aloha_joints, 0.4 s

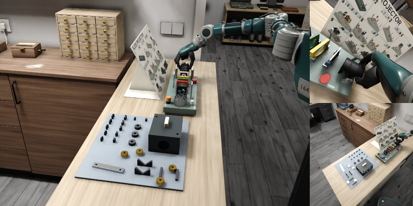R joints 93 128 -105 83 98 -41 -19, 164 -734 99, -4 -4 -100, 86 -52 -1, 39, tips 15 22 124, 23 75 125, 7 78 125, -10 43 56, -22 42 51. Torso joints 767. Base. Camera 865 575 695, -33 -81 -49, -93 36 2
[1.620, 2.230, -1.840, 1.448, 1.704, -0.711, -0.328, 0.41, 0.015, 0.022, 0.124, 0.023, 0.075, 0.125, 0.007, 0.078, 0.125, -0.010, 0.043, 0.056, -0.022, 0.042, 0.051, 0.767, 0.000, 0.000, 0.000]

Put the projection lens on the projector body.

[1.610, 2.220, -1.864, 1.454, 1.677, -0.682, -0.292, 0.25, 0.018, 0.054, 0.113, 0.023, 0.064, 0.123, 0.006, 0.059, 0.120, -0.010, 0.043, 0.056, -0.022, 0.042, 0.051, 0.767, 0.000, 0.000, 0.000]
